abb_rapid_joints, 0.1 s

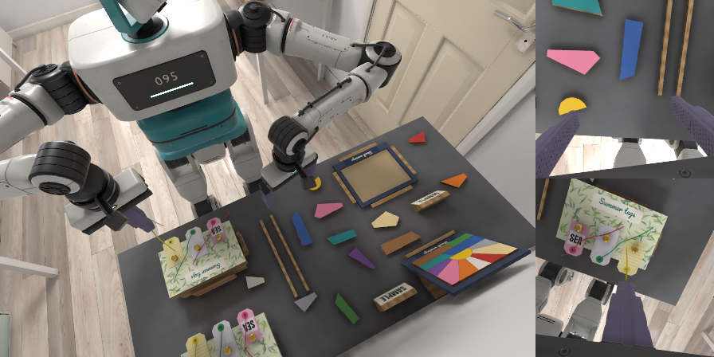R joints 105 43 -86 115 -74 98 -122, 383 -160 1035, -1 -1 -100, 28 -96 1, 0. L joints 78 50 -80 122 84 -95 86, 378 190 908, 0 0 -100, 26 -96 0, 128. Torso joints 361. Base. Camera 680 73 1598, -47 10 -88, 36 93 -9
T_ROB_R: MoveAbsJ [104.7,42.8,-86.4,115.2,-74.1,98.1,-122.3], vmax, fine, tool0;
T_ROB_R: g_MoveTo 0.0;
T_ROB_L: MoveAbsJ [77.9,50.0,-79.9,121.8,83.7,-94.7,86.0], vmax, fine, tool0;
T_ROB_L: g_MoveTo 127.6;
Set_torso [361.3];
Set_base [0.0,0.0,0.0];

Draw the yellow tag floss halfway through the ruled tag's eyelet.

T_ROB_R: MoveAbsJ [104.5,42.7,-86.1,115.6,-74.2,97.6,-122.3], vmax, fine, tool0;
T_ROB_R: g_MoveTo 0.1;
